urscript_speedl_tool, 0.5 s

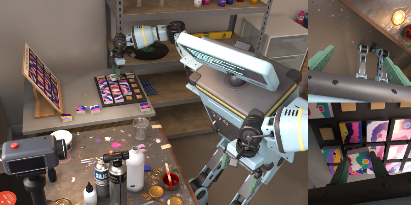R -172 951 1587, -13 99 -6, 45 1 -89, 45. L 322 813 733, -1 100 1, -61 -2 79, 110. Base. Camera 1026, 3 58 81, 100 -5 0

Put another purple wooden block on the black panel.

speedl(in_tool([0.110, -0.115, 0.014, 0.04, 0.01, 0.29]), a=5) # right
rq_move(178) # right
speedl(in_tool([0.000, 0.000, 0.000, 0.00, 0.00, 0.00]), a=5) # left
rq_move(0) # left
set_base([0.000, 0.000, 0.000])
